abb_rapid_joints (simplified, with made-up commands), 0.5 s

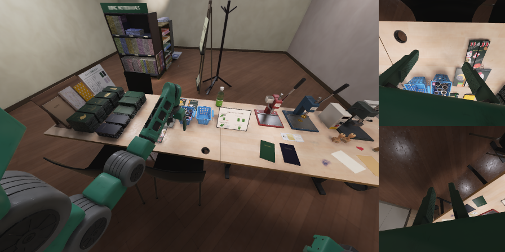R joints -13 5 53 65 121 146 122, 541 -111 250, 20 4 -98, -21 98 0, 30. L joints 40 6 67 38 127 139 125, 425 594 203, 3 1 -100, -62 79 -1, 104. Torso joints 262. Base. Head 62 46. Camera 238 71 767, 33 62 -72, 88 -47 0
T_ROB_R: MoveAbsJ [-13.2,5.0,53.3,65.3,121.0,146.2,121.9], v10, fine, tool0;
T_ROB_R: g_MoveTo 30.3;
T_ROB_L: MoveAbsJ [40.4,5.6,66.9,37.6,127.4,138.9,125.0], v10, fine, tool0;
T_ROB_L: g_MoveTo 104.0;
Set_torso [261.9];
Set_base [0.0,0.0,0.0];
Set_head [62.0,45.7];

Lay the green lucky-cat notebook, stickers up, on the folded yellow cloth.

T_ROB_R: MoveAbsJ [-13.2,5.1,53.4,65.2,120.8,146.3,121.9], v10, fine, tool0;
T_ROB_L: MoveAbsJ [50.5,15.0,54.1,35.0,133.6,129.5,129.1], v300, fine, tool0;
Set_base [0.2,-0.1,0.0];
